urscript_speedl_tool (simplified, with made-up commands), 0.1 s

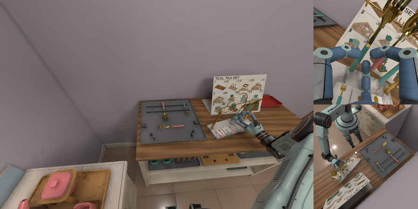R 553 565 486, -35 -1 94, 94 -1 35, 18, tips 0 -17 132, 15 9 132, -15 9 133. Base. Head -3 44. Camera 673, 0 69 72, 100 0 0

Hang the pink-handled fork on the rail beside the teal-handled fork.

speedl(in_tool([0.007, -0.081, -0.104, -0.26, -0.38, -0.04]), a=5)
rq_move(213)
set_thumb([0.000, 0.000, 0.000])
set_index([0.000, 0.000, 0.000])
set_middle([0.000, 0.000, 0.000])
set_base([0.000, 0.000, 0.00])
set_head([0.00, 0.00])
